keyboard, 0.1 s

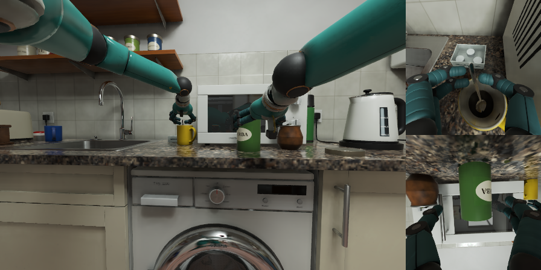R 172 -11 487, 5 34 94, -100 1 5, 114, tips 0 -67 146, 12 65 146, -12 65 147. L -104 -27 770, -12 55 82, 99 12 6, 16, tips 0 17 129, 12 -20 130, -12 -14 131. Camera 83, 0 5 100, 100 0 0

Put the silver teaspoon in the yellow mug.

R> d2 r7 s20 e1 L> a1 r2 s1 z9 index 0 1 0
